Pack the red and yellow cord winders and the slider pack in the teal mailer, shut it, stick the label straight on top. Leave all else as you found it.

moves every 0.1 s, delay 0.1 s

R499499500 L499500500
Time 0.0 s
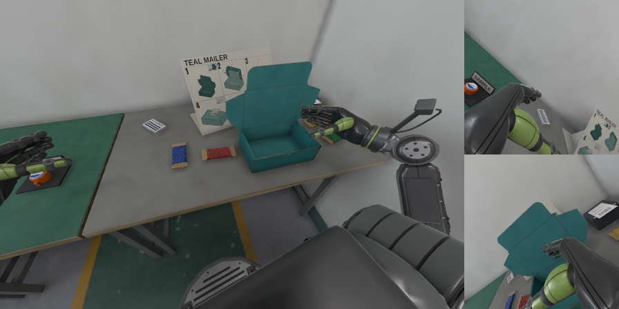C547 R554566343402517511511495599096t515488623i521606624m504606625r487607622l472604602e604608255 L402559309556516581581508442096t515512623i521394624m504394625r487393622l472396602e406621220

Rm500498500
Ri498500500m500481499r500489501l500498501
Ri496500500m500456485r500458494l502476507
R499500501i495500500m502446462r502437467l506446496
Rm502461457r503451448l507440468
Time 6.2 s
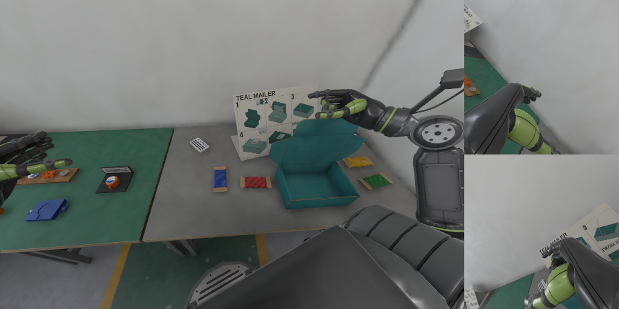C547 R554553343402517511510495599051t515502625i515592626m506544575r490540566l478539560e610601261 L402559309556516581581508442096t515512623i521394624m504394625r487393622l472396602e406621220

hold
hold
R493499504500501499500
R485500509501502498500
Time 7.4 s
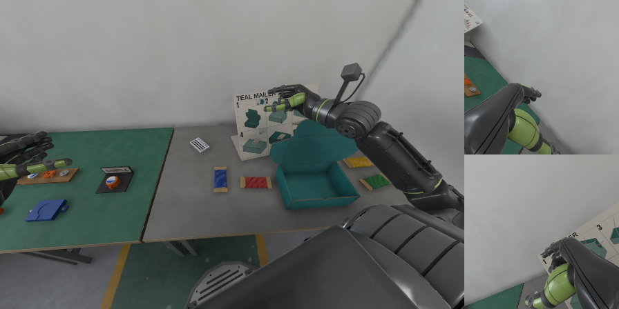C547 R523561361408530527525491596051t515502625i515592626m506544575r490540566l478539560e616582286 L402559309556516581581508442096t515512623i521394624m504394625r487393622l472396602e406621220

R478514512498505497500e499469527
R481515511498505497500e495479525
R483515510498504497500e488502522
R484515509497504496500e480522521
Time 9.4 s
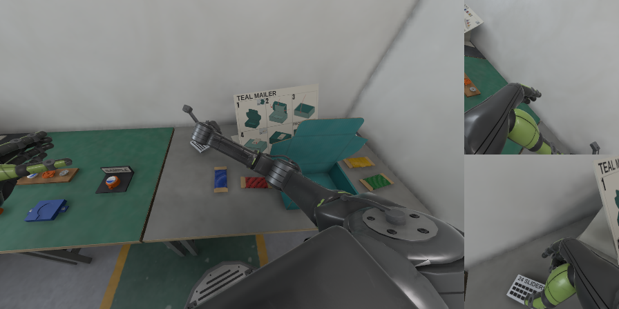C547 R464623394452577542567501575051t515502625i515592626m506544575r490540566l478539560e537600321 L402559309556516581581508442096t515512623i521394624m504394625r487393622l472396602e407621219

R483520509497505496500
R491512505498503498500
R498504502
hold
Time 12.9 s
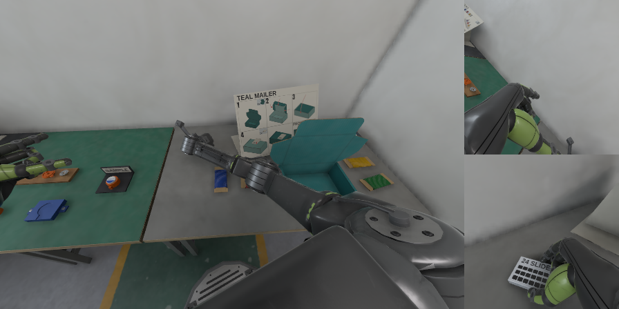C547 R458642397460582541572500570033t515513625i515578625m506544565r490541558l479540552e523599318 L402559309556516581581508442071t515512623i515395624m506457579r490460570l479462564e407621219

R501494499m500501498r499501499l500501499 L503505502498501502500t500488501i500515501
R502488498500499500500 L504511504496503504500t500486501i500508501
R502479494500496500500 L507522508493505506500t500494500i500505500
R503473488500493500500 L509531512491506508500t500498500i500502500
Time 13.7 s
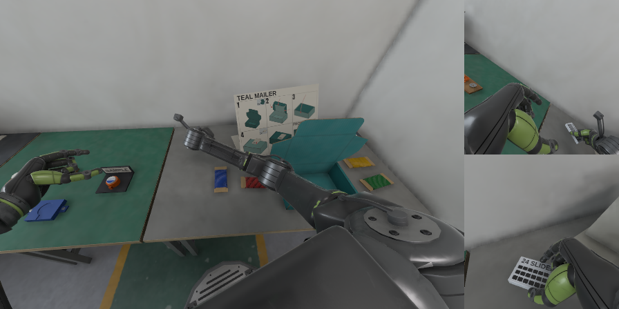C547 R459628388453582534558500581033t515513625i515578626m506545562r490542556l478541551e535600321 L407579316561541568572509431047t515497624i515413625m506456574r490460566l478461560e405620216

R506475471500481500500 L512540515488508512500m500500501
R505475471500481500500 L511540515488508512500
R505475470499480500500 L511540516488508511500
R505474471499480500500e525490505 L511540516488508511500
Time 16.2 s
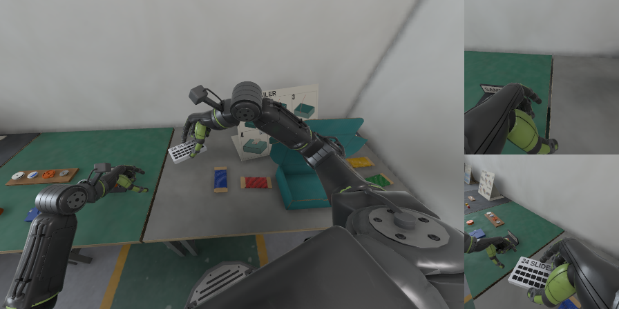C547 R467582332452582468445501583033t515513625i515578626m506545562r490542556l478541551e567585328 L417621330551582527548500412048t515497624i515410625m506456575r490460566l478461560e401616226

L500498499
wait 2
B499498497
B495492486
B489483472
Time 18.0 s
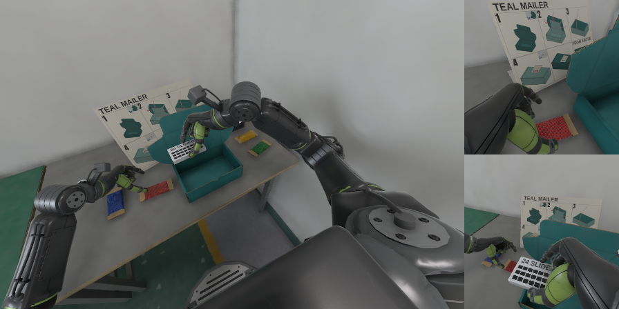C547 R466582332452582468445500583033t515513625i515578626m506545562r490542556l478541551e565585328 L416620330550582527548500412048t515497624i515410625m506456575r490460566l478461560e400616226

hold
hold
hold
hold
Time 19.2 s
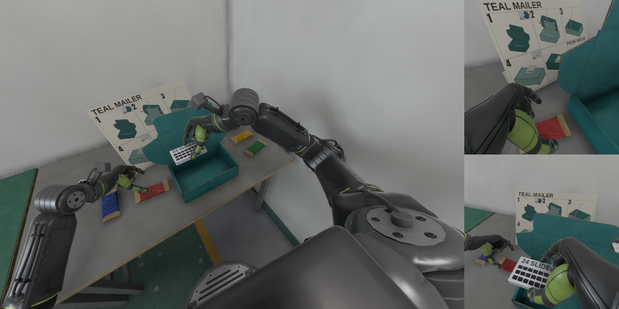C547 R466588335452582468445501583033t515513625i515578626m506545562r490542556l478541551e568588326 L417621330551582527548500412048t515497624i515410625m506456575r490460566l478461560e401616226

R497544522501501500500
R497542521
R497539520
R498528515
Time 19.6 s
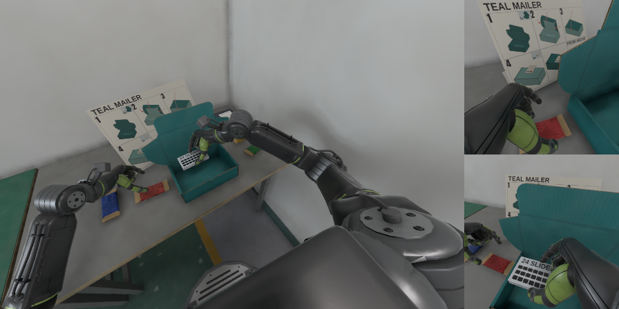C547 R465608345452582468445500584033t515513625i515578626m506545562r490542556l478541551e570595321 L417621330551582527548500412048t515497624i515410625m506456575r490460566l478461560e401616226

R499517509
R500508503
hold
hold
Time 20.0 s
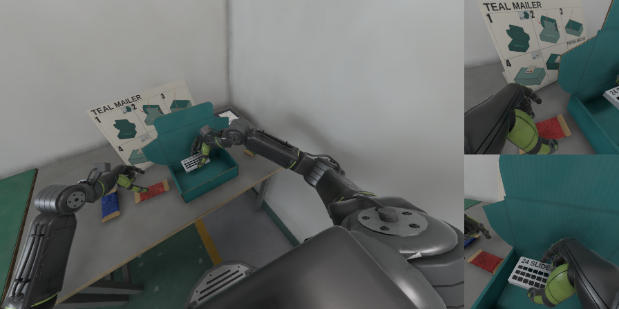C547 R464617349452582469445500584033t515513625i515578626m506545562r490542556l478541551e569598319 L417621330551582527548500412048t515497624i515410625m506456575r490460566l478461560e401616226

hold
R500498500
hold
R500503499
R500513500
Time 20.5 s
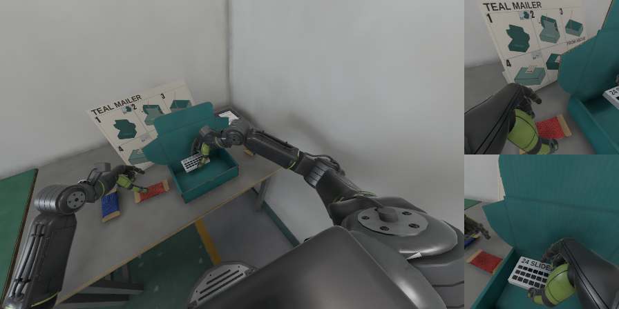C547 R464617350452582469446500584033t515513625i515578626m506545562r490542556l478541551e569599319 L417621330551582527548500412048t515497624i515410625m506456575r490460566l478461560e401616226

R501525500
R501535500
R501539500
R500536499
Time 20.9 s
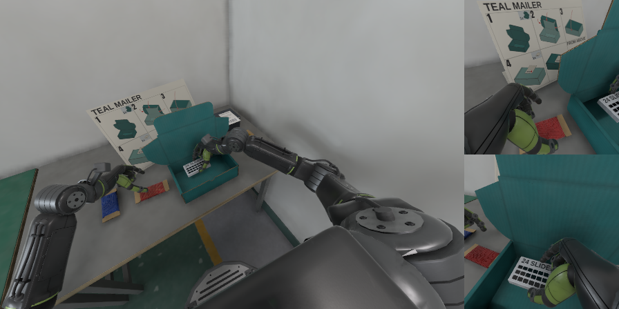C547 R464627350452582469446500584033t515513625i515578626m506545562r490542556l478541551e570602316 L417621330551582527548500412048t515497624i515410625m506456575r490460566l478461560e401616226

R500527499t500509499i501492499
R500515499t501500500i500499500
R500506499t500498500i500502500
R501502499t500496500i500504500
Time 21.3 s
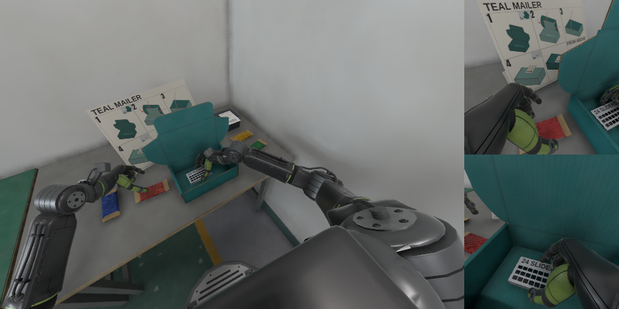C547 R464640350452582469446500584035t515512625i515579626m506545562r490542556l478541551e569606313 L417621330551582527548500412048t515497624i515410625m506456575r490460566l478461560e401616226

Rt500493500i500509500m500499503r500499502l500499501
Rm500499507l501498503
Rt500498500i500504500m500498507r500499506l501499505
Rm500500506r500499504
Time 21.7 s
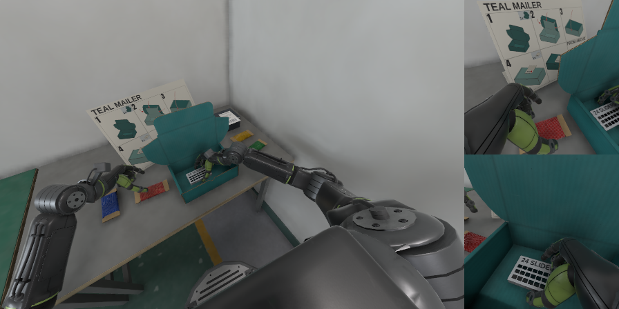C547 R464640350452582469446500584045t515505625i515587626m506544566r490541558l478540553e569606313 L417621330551582527548500412048t515497624i515410625m506456575r490460566l478461560e401616226

R500498499m500500505l500500502 L501500499
R500496499r500500502l500500502 L500504499
R500492499 L500511499
R501484500m500500501r500500502 L500518499
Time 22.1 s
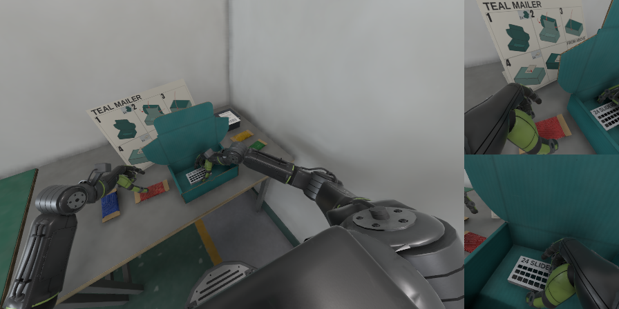C547 R464640350452582469446500584044t515506625i515588626m506543573r490540562l478539557e569606313 L417622330551582527548500412048t515497624i515410625m506456575r490460566l478461560e401616226

R501474499r500500502l500500502 L500522499
R502464497r500500502e503487511 L500520499500499500500
R504459493t500498500i500503500r500500502e506485511 L500514499
R509459486l501500501 L500507499
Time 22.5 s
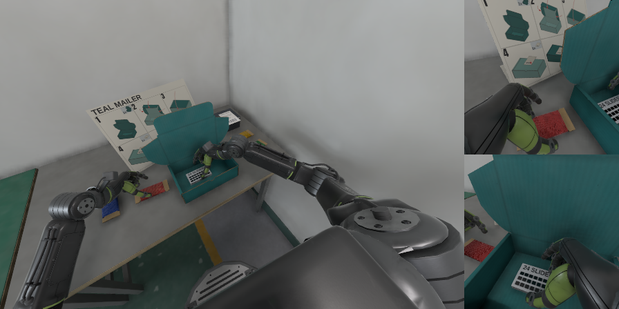C547 R464630350452582469446500584044t515506625i515588626m506543574r490540565l478539559e570603316 L417630330551582527548500412048t515497624i515410625m506456575r490460566l478461560e404618223

R514463479
R517468474
R517473474
R513481480
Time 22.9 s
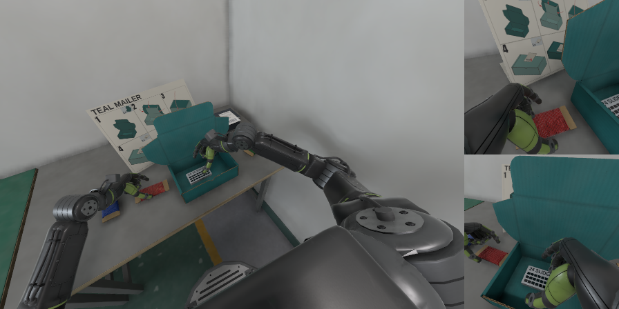C547 R470613341452582469446500584047t515504625i515590626m506543574r490540566l479539560e576597317 L416632330550582528548500413048t515497624i515410625m506456575r490460566l478461560e404619222

R508488487
R503493493
hold
hold
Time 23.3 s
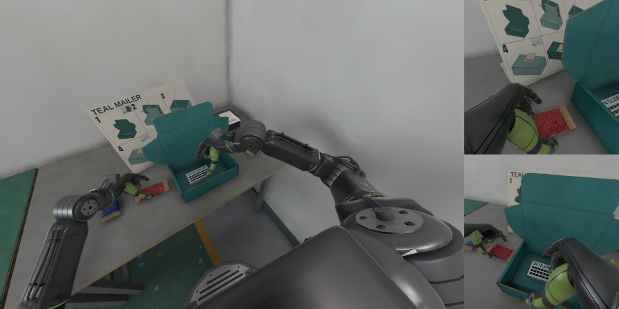C547 R474607335452582469446500584047t515504625i515590626m506543574r490540566l479539560e580595317 L416632330550582528549500413048t515497624i515410625m506456575r490460566l478461560e404619223

hold
L500503499
L500509499
L500515499
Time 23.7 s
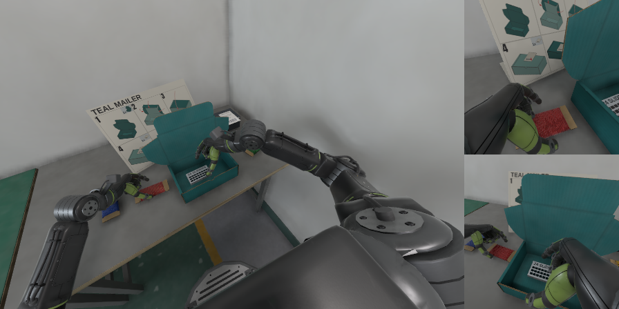C547 R474607335452582469445500584047t515504625i515590626m506543574r490540566l479539560e580595317 L416634330550582528549500413048t515497624i515410625m506456575r490460566l478461560e404619222

L500518499501499500500t500494500i500506500
L500516498t500488500i500512500
L501510498500499500500t500488500i500512500
L500506499t500489500i500512500
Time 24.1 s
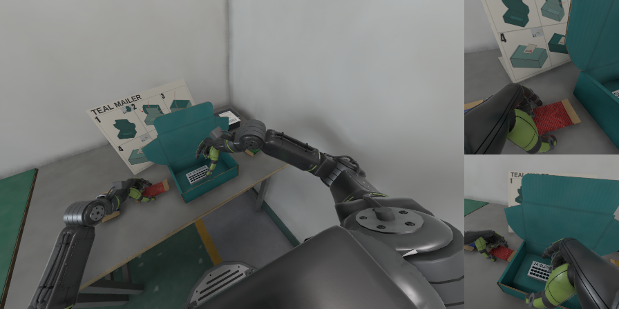C547 R474607335452582469445500584047t515504625i515590626m506543574r490540566l479539560e580595317 L416640330550582529549501413037t516489624i515417625m506456575r490460566l478461560e406620220

Lt499490500i500512500
Lt498499500i500504500m500500499
Lt498493499i500509499m500500497r500499498l501500498
Lt499487498i501515498r500500497
Lt498486498m500500497r500500497l501500497
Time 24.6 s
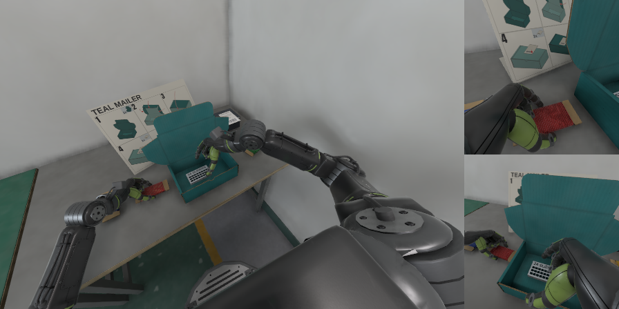C547 R473607336452582469445500584047t515504625i515590626m506543574r490540566l479539560e580595317 L416640331550581530550501413033t517486625i516420626m506456573r490460565l479461558e406621221

L502505497t498484497i500518497m500500497r500500497
R503495501501501499500 L502500497i500518497m500500497r500500497l501500498
R506489503502501497500 L501494497t499485498m500500497r500500497l500500498
R510480506503502495500 L502481497
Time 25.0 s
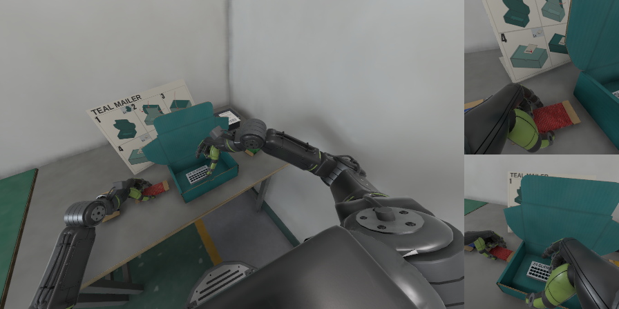C547 R474606336453583470446500584047t515504625i515590626m506543574r490540566l479539560e580595317 L416640330550582529550500413029t515483624i515422625m506456569r490460561l479461556e406621220

R513471509504503493500 L504468495501499500500t501485498m500500497r500500497l500500498
R516465510504502492500 L510460493501498499500
R517462510504501492500 L518458493501498499500m500500497r500499498l500499498
R518465509504501493500 L527463498501499499500
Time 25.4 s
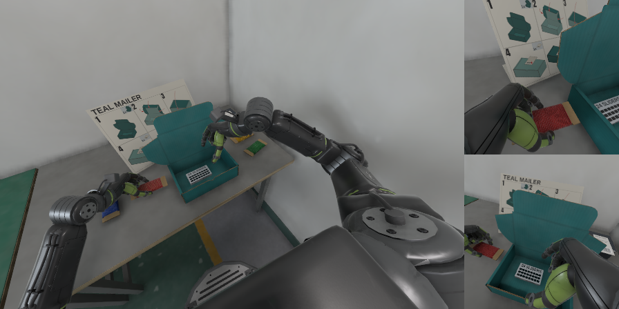C547 R481594341461589476449501586048t515504625i515590626m506543574r490540566l479539560e580587322 L420626328550581531552501414027t515483624i515425625m506456566r491460558l479461553e405620221

R518470508504501494500 L535471505501499499500m500499498r499499499l500499499
R514479506502500496500 L541481513501499500500
R509487503501500498500 L544490519500499501500m500499499r500499499l500499499
R505494501 L545496523
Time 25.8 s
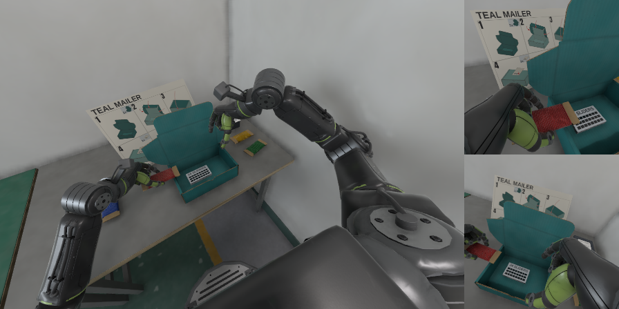C547 R487583344468593480449501586048t515504625i515590626m506543574r490540566l479539560e580578326 L436615332550580533553502415027t515482624i515425625m506455563r490459557l478459552e410620231

L544499526499499500500e520496533
L544500527r499499499e507487534
L542501527e499482534
R499499498 L539502525499500501500e498479534
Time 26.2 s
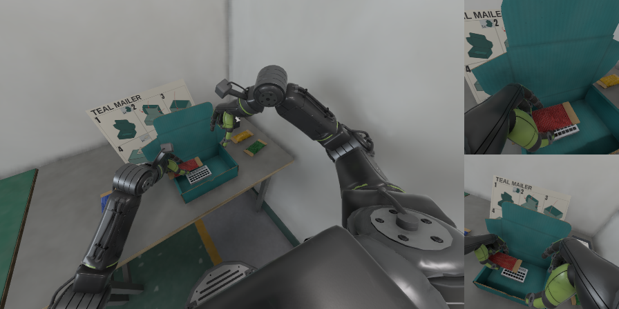C547 R488582345468593481449500586048t515504625i515590626m506543574r490540566l479539560e580578326 L455616343549581532554501416027t515482624i515425625m506455563r490458556l478459551e417619245

L535501523e505481532
L526500517e511489522
L517500510e511496512
L507500504
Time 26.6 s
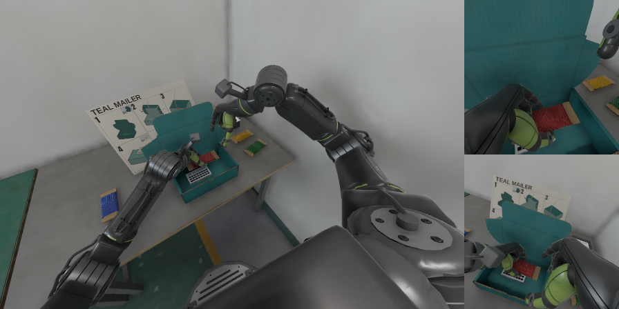C547 R488582344468593481449500586048t515504625i515590626m506543574r490540566l479539560e580578326 L469617353548582531554500416027t515482624i515425625m506455563r490458556l478459551e419611258

L501499500
hold
hold
L499507499
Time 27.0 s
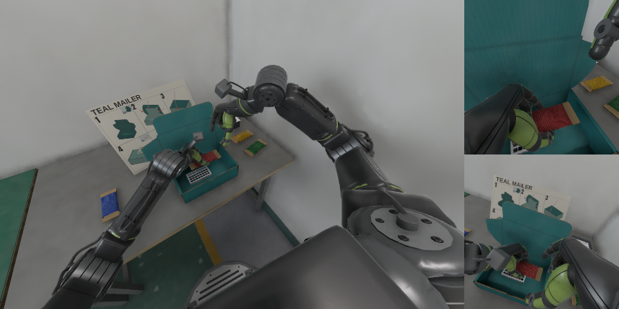C547 R488582344468593481449500586048t515504625i515590626m506543574r490540566l479539560e580578326 L470617354548582531554500416027t515482624i515425625m506455563r490458556l478459551e421611260

L498516499
L498527499
L498534499
L499533499
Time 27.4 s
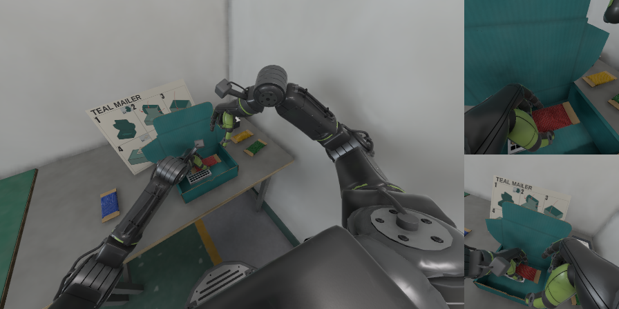C547 R488582344468593481449500586048t515504625i515590626m506543574r490540566l479539560e580577326 L470626354548582531554500416027t515482624i515425625m506455563r490458556l478459551e421613257

L499527498t501489498i501510498r500499500e501506492
L499518498t500496500i500503500r500499500
L499508499t500501500i500499500r500501500
Lt500503500i500497500r500501500
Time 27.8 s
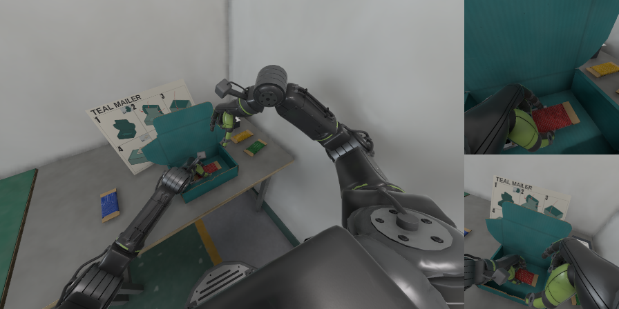C547 R488582345468593481449500586048t515504625i515590626m506543574r490540566l479539560e580578326 L469636354549582531554500416028t515483625i515425625m506455563r490457556l478459551e422616253

Lt500504500i500495500
L500503499t500510499i500487500m500501505r500500503l500501501
Lt499510499i499485500m500500506r500501504l501502505
Lt499506500i499484500m500500506r500501507l500501504
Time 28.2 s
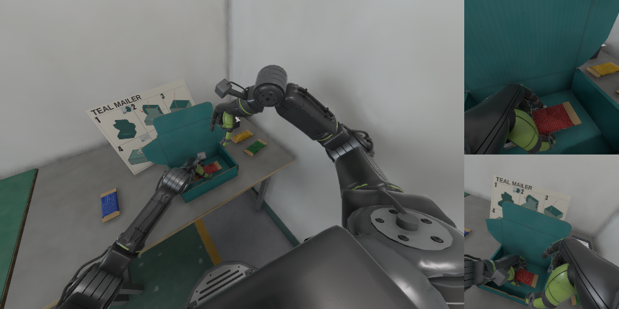C547 R488582345468593481449500586048t515504625i515590626m506543574r490540566l479539560e580578326 L469637354548582532554501416043t515493624i515415625m506456567r490459559l478460553e422617253

Lt500501500i500495500m500500506r500501506l500501503
Li500502500m500501505r500500505l500500502
Li500504500r500500504
Lt500499500i500503500r500500504l501500502
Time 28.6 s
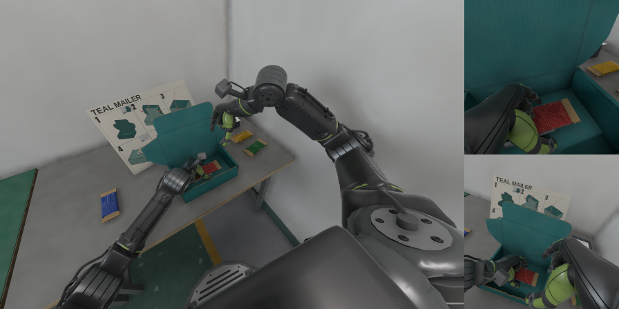C547 R488582345468593481449500586048t515504625i515590626m506543574r490540566l479539560e580578326 L469637354548582531554501416046t515495624i515410625m506456573r490460564l478461557e422617253

Lr500499504
Lr500499503l500500502
Ll500500502
R500501502500500499500 L499499499
R501506507499500497500 L499497499r500499500
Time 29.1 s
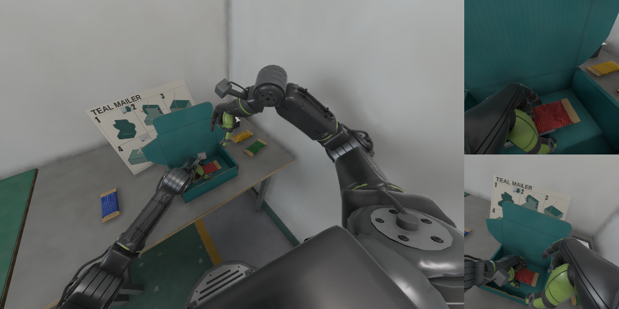C547 R488582345468593481449500586048t515504625i515590626m506543574r490540566l479539560e580578326 L469637354548582531554501416044t515494624i515412625m506456574r490460568l478461559e422617253

R504514515497501494500 L499490499r500500499
R508523525496501491500 L500479499
R513530532496501490500 L501470497501500499500r500500498
R518532534496502490500 L502465493502500497500r500500498
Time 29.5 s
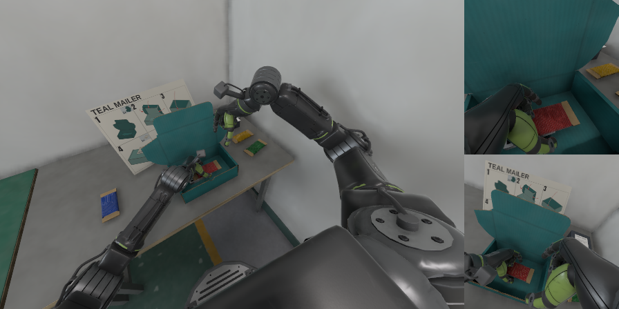C547 R490589352476594477450508586048t515504625i515590626m506543574r490540566l479539560e579578326 L469632354548582531554500416044t515494624i515412625m506456574r490459568l478461560e422616254

R523532533497502491500 L503466487504500494500
R527531533498501492500 L504472480506499491500e493505487
R528530533500501494500 L505480475508499489500e490509478
R526527534502501496500 L504485474509500487500e489511472
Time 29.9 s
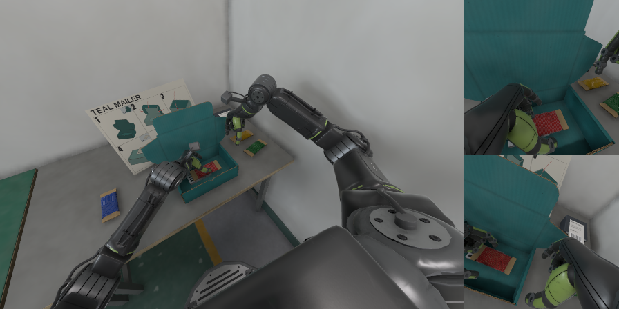C547 R501604367489595472454520587048t515504625i515590626m506543574r490540566l479539560e580579325 L471619348555575536555500416044t515494624i515412625m506456574r490459566l478461560e420616251

R523527537503501497500 L504489474509501485500e492513467
R517526540505500499500 L504492475510500485500e497514464
R512526543506499501500 L504495476509500486500e501514463
R508525544508499502500 L504500477508500486500e504513462
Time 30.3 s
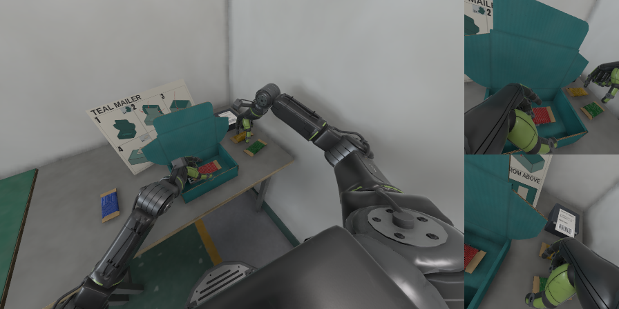C547 R511617384492597476455518588048t515504625i515590626m506543574r490540566l479539560e580581324 L474613338568557546555501417044t515494624i515412625m506456574r490459566l478461560e417622237

R505523545509499502500 L504503479507500488500
R503521543509499503500 L503504484505500492500
R502518536509499503500 L502503490503500495500
R500512525507499502500
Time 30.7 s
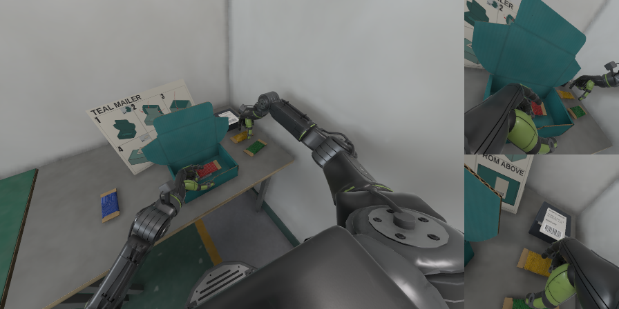C547 R515630407489599488453506588048t515504625i515590626m506543574r490540566l479539560e569584328 L476614329577539551555500417044t515494624i515412625m506456574r490459566l478461560e419627222

R499505515505500501500
R499500506
hold
hold
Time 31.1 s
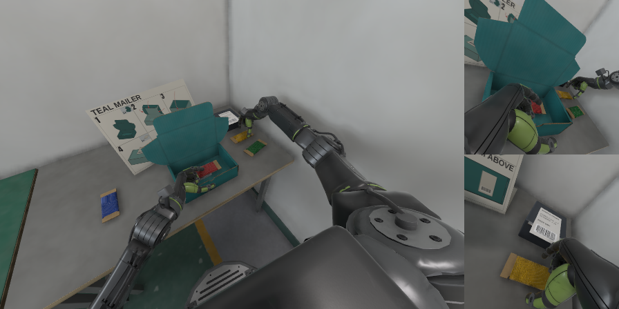C547 R515632413488599493453500588048t515504625i515590626m506543574r490540566l479539560e566584328 L476614329577538551555500417044t515494624i515412625m506456574r490459566l478461560e419627221

hold
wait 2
R499498498 L499500499
hold
R499498499
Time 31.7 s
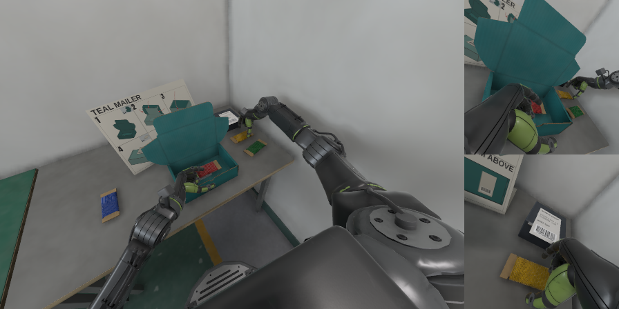C547 R515632413488599494453500588048t515504625i515590626m506543574r490540566l479539560e566584328 L476614329577538551555500417044t515494624i515412625m506456574r490459566l478461560e419627221

hold
hold
R498503500
R497509502
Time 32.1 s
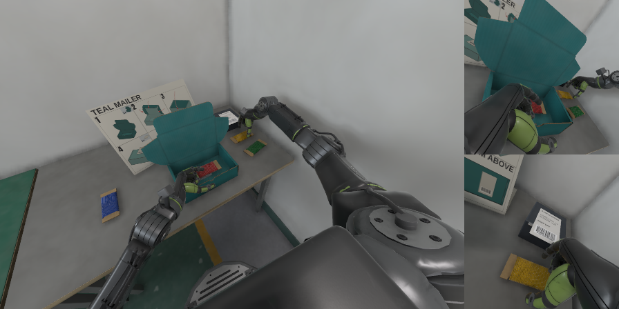C547 R515632413488599494453500588048t515504625i515590626m506543574r490540566l479539560e566584328 L476614329577538551555500417044t515494624i515412625m506456574r490459566l478461560e419627221

R496514504
R495515505t500505500i500495500
R496514503t500511500i500489500
R497510501i500489500
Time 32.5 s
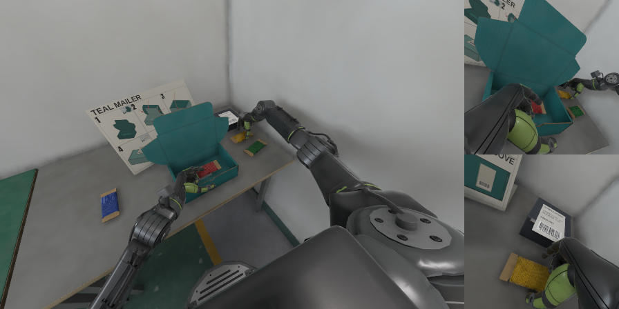C547 R514638415488599493453500588046t515505625i515589626m506543574r490540566l479539560e561585329 L476614329577538551555500417044t515494624i515412625m506456574r490459566l478461560e419627221

R499505500t500510500i500489500
Rt500504500i500488500
R500499499500500500500i500496499r500500499l500500499
Rt500510498i501491498m500500497r500500497l500500497
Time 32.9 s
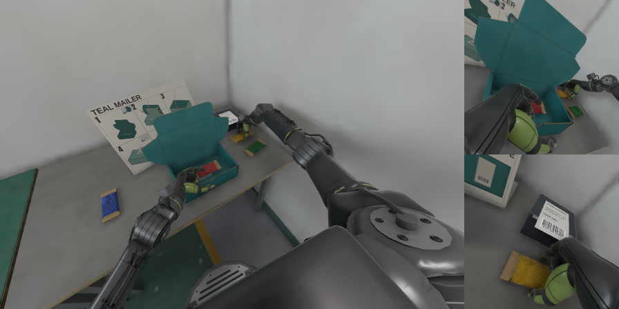C547 R513641416488599494453500588033t515513625i515578626m506543574r490540566l479539560e559586329 L476614329577538551555500417044t515494624i515412625m506456574r490459566l478461560e419627221

Rt501516498i502487498
Ri502487498m500500497r500500497l501500497
R500498498t501517497i502483497m500500497r500500497
R500495498m500500497l501501498 L498496495499500501500
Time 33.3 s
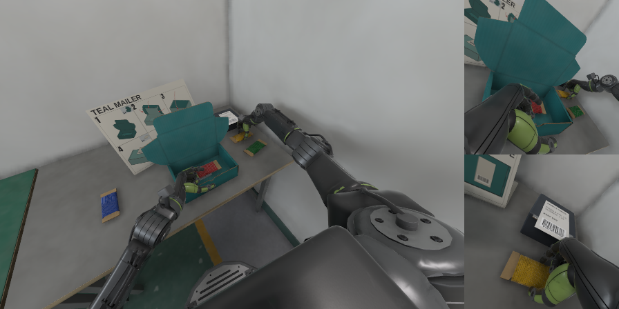C547 R513642416488599493453500588030t516515624i515577625m506543571r490540563l479539557e559586329 L476614329577538551555500417044t515494624i515412625m506456574r490459566l478461560e419627221

R501491496m500500497r500500497l500500498 L498493490497500502500
R503484492t500515498m500500497l500500498 L503492483496500502500
R506480485i501484497m500500497r500501497l500500498 L509493478497500502500
R507478476498499498500e530496493 L517498475500500500500
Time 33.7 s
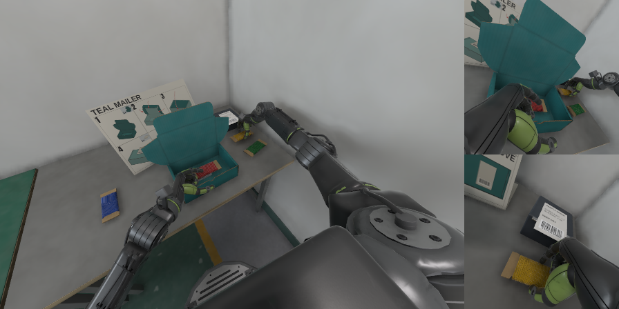C547 R514638414488599494453500588026t516517624i516575625m506543567r490540560l479540554e563586328 L476612325576541550555498417044t515494624i515412625m506456574r490459566l478461560e419627220

R506479467497498497500m500501497r500501498l500501498 L521503477503500499500
R502479460496498496500 L518505482504500498500
R497479456495498496500 L511505488504500498500
R491477457495499497500m500501499r500501499l500501499 L505503494
